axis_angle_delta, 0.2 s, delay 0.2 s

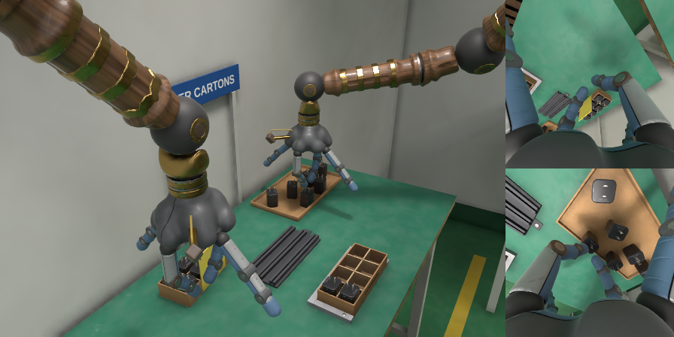R 658 -124 91, 0 0 -100, 28 -96 0, 16, tips 0 -18 178, 146 0 157, 0 18 178, -146 0 158. L 369 399 199, 0 -2 -100, -30 95 -2, 16, tips 0 18 179, 146 0 158, 0 -17 179, -146 0 157. Camera -131 642 682, 73 -52 -45, -60 -80 -4

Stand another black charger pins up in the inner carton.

right position: 0.0 0.0 -2.0; rotation: -0.11 0.18 0.98 0.5; gripper: 0.4; thumb: 0.0 0.7 0.0; index: 0.0 0.0 0.0; middle: 0.0 -0.7 0.0; ring: 0.0 0.0 0.0
left position: 0.0 0.0 0.0; gripper: 1.6; thumb: 0.0 0.1 0.0; index: -0.1 0.0 0.0; middle: 0.0 -0.1 -0.1; ring: 0.1 0.0 0.1
